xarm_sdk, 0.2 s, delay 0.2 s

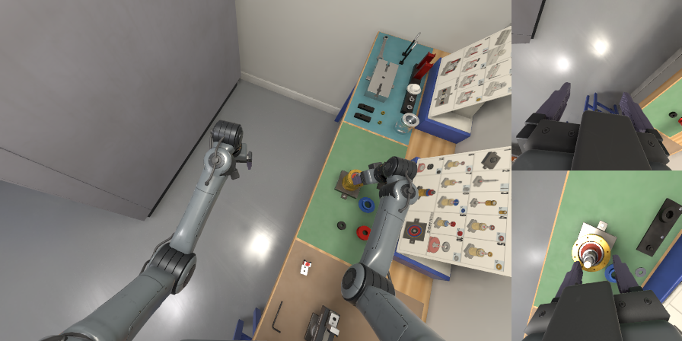R 498 -424 121, 17 3 -98, 16 -99 0, 58. L 513 83 217, 0 0 -100, 0 -100 0, 94. Base. Camera 216 1 928, 36 1 -93, 2 -100 0
right.set_servo_cartesian([498.5, -423.9, 120.5, -179.8, -10.2, 9.2])
right.set_gripper_position(523)
left.set_servo_cartesian([513.4, 83.2, 217.2, -180.0, 0.0, 0.0])
left.set_gripper_position(850)
base.move(0.0, 0.0, 0.0)

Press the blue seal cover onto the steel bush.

right.set_servo_cartesian([435.7, -467.9, 100.1, -179.8, -1.5, 3.1])
left.set_servo_cartesian([513.0, 83.0, 217.0, -180.0, 0.0, 0.0])
base.move(0.1, 0.1, 0.0)
